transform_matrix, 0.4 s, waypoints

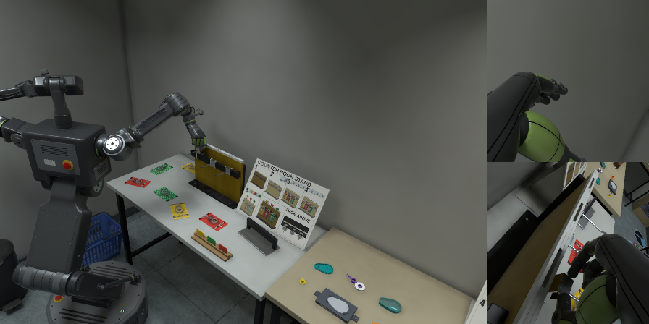R 438 -459 1011, -8 4 -100, -51 -86 1, 12, tips 18 28 107, 18 64 108, 6 45 62, -10 43 56, -22 41 51. L 428 330 1273, 83 -22 -51, -43 -83 -35, 96, tips 15 12 123, 21 -106 124, 4 -106 125, -13 -107 122, -28 -104 102. Base. Camera -1150 -951 1829, 87 13 -47, 18 -98 5
right matrix: 0.859 -0.505 -0.079 0.438 -0.504 -0.863 0.040 -0.459 -0.088 0.006 -0.996 1.011; gripper: 0.012; thumb: 0.018 0.028 0.107; index: 0.018 0.064 0.108; middle: 0.006 0.045 0.062; ring: -0.010 0.043 0.056; little: -0.022 0.041 0.051
left matrix: 0.347 -0.430 0.833 0.428 -0.506 -0.834 -0.220 0.330 0.790 -0.346 -0.507 1.273; gripper: 0.096; thumb: 0.015 0.012 0.123; index: 0.021 -0.106 0.124; middle: 0.004 -0.106 0.125; ring: -0.013 -0.107 0.122; little: -0.028 -0.104 0.102
base: 0.000 0.000 0.000

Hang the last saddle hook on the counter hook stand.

right matrix: 0.862 -0.499 -0.086 0.440 -0.497 -0.867 0.042 -0.460 -0.096 0.007 -0.995 1.002; gripper: 0.000; thumb: 0.017 0.033 0.105; index: 0.019 0.057 0.104; ring: -0.010 0.043 0.055; little: -0.021 0.041 0.052
left matrix: 0.346 -0.430 0.834 0.427 -0.506 -0.834 -0.220 0.331 0.790 -0.346 -0.506 1.273
